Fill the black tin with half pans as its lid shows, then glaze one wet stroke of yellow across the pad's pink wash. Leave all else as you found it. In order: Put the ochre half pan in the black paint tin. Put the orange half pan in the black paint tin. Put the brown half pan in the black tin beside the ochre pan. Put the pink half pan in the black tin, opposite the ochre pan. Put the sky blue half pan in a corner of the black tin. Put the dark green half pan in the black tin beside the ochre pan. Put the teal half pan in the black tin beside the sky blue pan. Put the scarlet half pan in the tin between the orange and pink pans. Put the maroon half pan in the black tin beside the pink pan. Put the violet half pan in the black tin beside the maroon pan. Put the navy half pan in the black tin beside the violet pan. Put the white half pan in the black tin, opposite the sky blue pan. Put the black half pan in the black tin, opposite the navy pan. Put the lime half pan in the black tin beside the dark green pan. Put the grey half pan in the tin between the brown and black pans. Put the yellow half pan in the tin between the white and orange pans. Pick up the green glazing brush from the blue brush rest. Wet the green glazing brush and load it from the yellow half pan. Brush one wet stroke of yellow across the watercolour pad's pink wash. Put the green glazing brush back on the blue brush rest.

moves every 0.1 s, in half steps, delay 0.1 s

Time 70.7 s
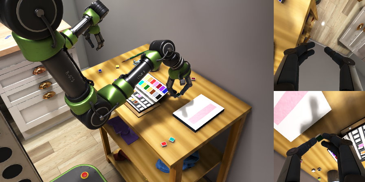C540 R526679452501600500401501489012t500485645i512516647m488512646e449640388 L428678558499600500415499553025t500522645i512480646m488480646e387637484

R376502525499504502500
R376504525499506502500
R376508525
R376512525502504501500
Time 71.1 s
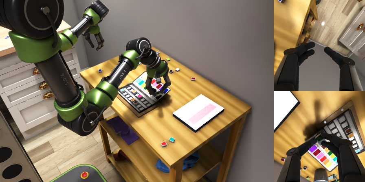C540 R504680457501600500400501492012t500485645i512516647m488512646e441641383 L428678558499600500415499553025t500522645i512480646m488480646e387637484

R379516524502504501500
R391516522
R406516520499504502500
R429516514
